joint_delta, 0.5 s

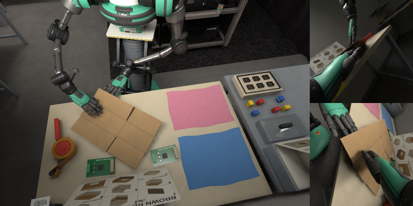R joints 25 40 -34 94 61 -71 -57, 462 -201 837, 12 -23 -97, 18 96 -21, 33, tips 56 104 74, 27 147 91, 5 157 97, -18 145 97, -39 121 88. L joints 2 21 -69 98 -65 -47 86, 318 -74 771, 49 -18 -85, -79 32 -52, 28, tips 56 -104 74, 26 -144 97, 7 -151 103, -20 -147 95, -40 -121 88. Torso joints 341. Base. Camera 898 269 1711, -51 -7 -86, -14 99 0

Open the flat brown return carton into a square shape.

R512494473488468476500484t500500500i502490511m513478520l499502496 L498521512516495503515504t500501500i500500500m493491490r498495490l499498497
